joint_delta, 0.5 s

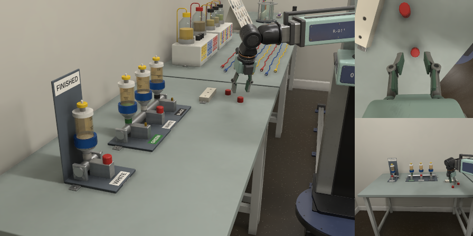R joints 67 86 15 15 -16 -84 84, 187 -482 59, -23 -14 -96, -50 86 0, 45. Torso joints 605. Base. Camera 1717 -230 560, -88 -30 -38, -32 95 0

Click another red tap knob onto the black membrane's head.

R500484501501498510509500 B500500500
